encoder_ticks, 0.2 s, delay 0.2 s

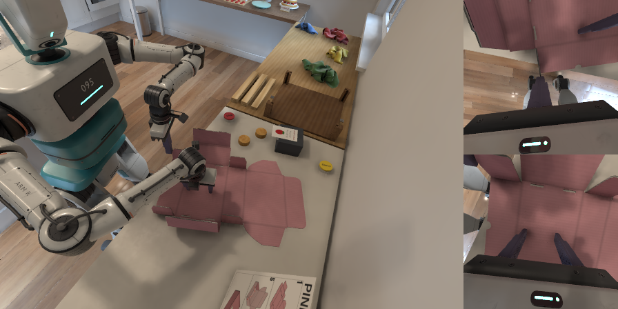R joints 75 25 -83 86 85 -79 -38, 486 -42 17, -3 24 -97, 99 14 0, 74. L joints 83 28 -89 124 84 -92 104, 319 66 62, 0 0 -100, 14 -99 0, 0. Torso joints 363. Base. Camera 652 -439 740, -9 63 -77, 97 24 8
2901,2333,1103,3027,3016,1155,1610,74,2990,2362,1040,3457,2998,1003,3230,0,363,0,0,2048

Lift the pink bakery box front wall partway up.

2889,2330,1096,3018,3009,1167,1604,74,3032,2361,1050,3461,2966,978,3230,0,362,0,0,2048
